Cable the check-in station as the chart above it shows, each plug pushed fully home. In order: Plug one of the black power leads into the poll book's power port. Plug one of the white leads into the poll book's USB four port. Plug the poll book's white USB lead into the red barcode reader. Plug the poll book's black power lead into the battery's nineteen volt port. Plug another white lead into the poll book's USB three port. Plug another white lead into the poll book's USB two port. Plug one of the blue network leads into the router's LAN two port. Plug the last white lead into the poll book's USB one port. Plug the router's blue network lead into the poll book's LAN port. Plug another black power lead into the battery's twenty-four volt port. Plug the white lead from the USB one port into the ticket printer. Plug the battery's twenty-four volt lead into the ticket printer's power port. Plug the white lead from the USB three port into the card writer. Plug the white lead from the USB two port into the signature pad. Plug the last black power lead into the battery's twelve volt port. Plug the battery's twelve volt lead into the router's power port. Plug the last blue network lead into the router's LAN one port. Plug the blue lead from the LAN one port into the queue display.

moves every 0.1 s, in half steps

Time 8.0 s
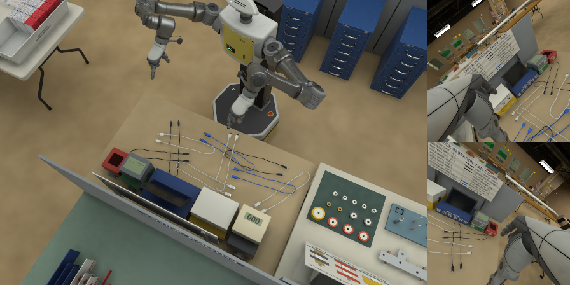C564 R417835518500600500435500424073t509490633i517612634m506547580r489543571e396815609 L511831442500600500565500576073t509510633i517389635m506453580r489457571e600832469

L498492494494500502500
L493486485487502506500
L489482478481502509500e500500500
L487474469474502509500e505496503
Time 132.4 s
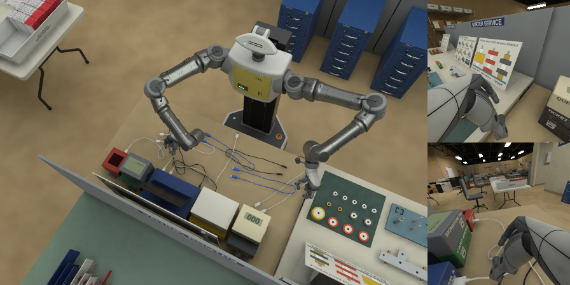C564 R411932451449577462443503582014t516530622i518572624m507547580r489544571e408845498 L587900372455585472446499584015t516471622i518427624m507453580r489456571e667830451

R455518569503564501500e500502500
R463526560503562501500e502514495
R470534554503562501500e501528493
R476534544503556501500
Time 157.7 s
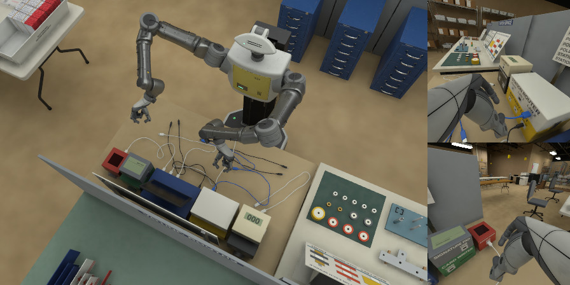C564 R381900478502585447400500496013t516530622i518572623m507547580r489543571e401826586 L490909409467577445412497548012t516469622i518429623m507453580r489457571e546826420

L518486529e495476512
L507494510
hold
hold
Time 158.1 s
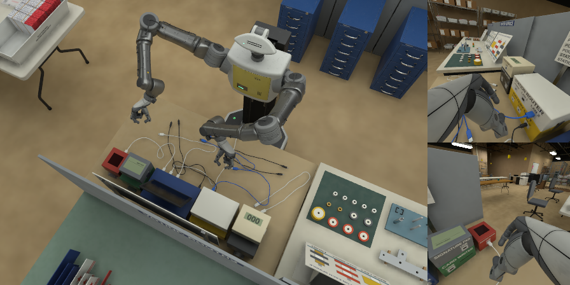C564 R381900477502585447400500496013t516530622i518572623m507547580r489543571e401826586 L491908412468577445412497548012t516469622i518429623m507453580r489457571e545823421

B500501500
B500505500
L505498502 B500513500
B500523500
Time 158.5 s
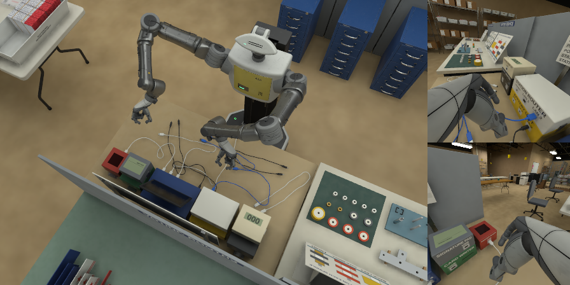C564 R383900476503585447400501496013t516530622i518572623m507547580r489543571e403826585 L494908410468577445412498548012t516469622i518429623m507453580r489457571e548823420

B500534500
B499542500
B499550499
B500556499
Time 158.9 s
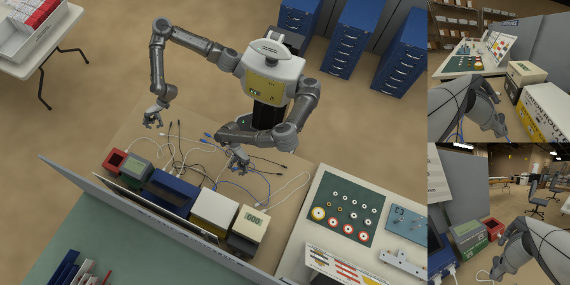C564 R401900467502585447400500496013t516530622i518572623m507547580r489543571e418826577 L512908401468577445412497548012t516469622i518429623m507453580r489457571e564823412

B500561500
B499566500
B499569499
B500570499
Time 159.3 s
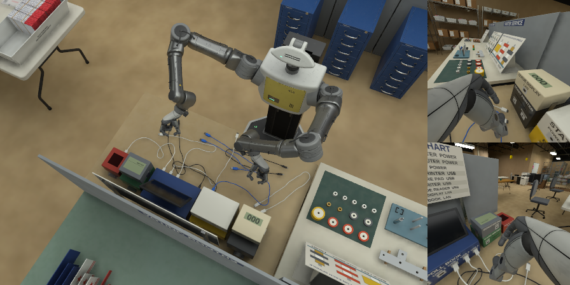C564 R426900455502585447400500496013t516530622i518572623m507547580r489543571e443826565 L537908389468577445412497548012t516469622i518429623m507453580r489457571e588823400

B500569500
B499567500
B499564500
B499560500
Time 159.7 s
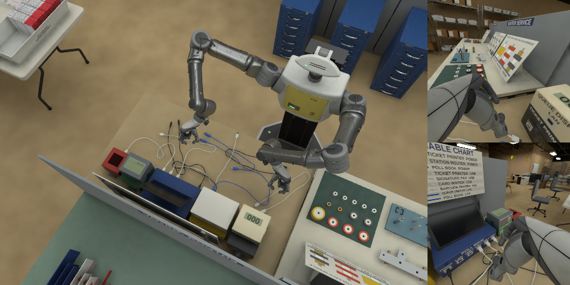C564 R451900442502585447400500497013t516530622i518572623m507547580r489543571e469826552 L562908376468577445412497548012t516469622i518429623m507453580r489457571e613823386

B500553500
B500546500
B500539500
B500530500
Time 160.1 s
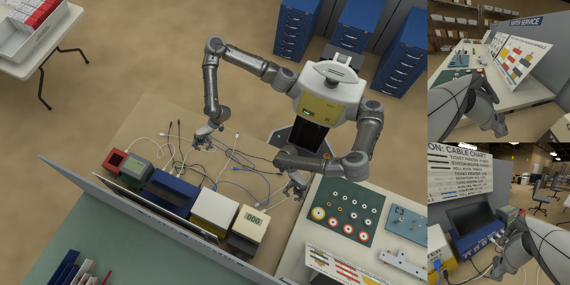C564 R468900433502585447400500497013t516530622i518572623m507547580r489543571e487826543 L579908367468577445412497548012t516469622i518429623m507453580r489457571e631823377

B500519500
B500509500
hold
hold
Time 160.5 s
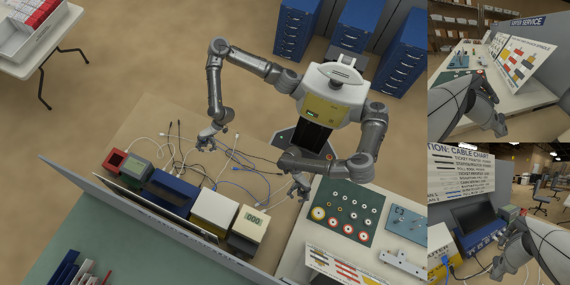C564 R471900431502585447400500497013t516530622i518572623m507547580r489543571e492826540 L581908365468577445412497548012t516469622i518429623m507453580r489457571e636823375

hold
hold
hold
hold
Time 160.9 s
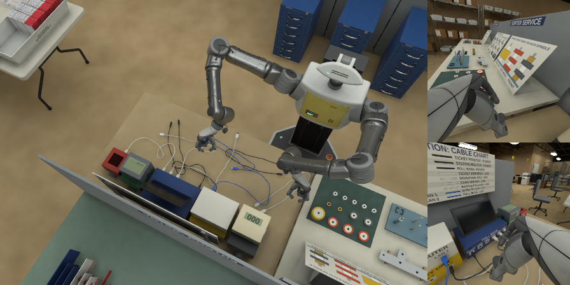C564 R471900431502585447400500497013t516530622i518572623m507547580r489543571e492826540 L582908365468577445412497548012t516469622i518429623m507453580r489457571e636823375

hold
hold
hold
R528510481498510501500 L530496489500504500500
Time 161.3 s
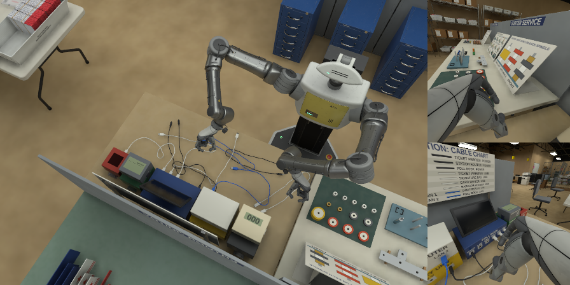C564 R471900431502585447400500498013t516530622i518572623m507547580r489543571e492826540 L582908365468577445412497548012t516469622i518429623m507453580r489457571e636823375

R556522459498520501500t500501500i500498499 L561494475502508499500
R580534438498526501500t500506499i501494498m500500498r500500498 L588492461504512498500
R593540428496532502500t500501500i500498500m500500501r500500499e487472303 L602492453504516498500
R602546424496536502500t500498501i500501501m500500501r500500501e504488276 L612488450503518496500
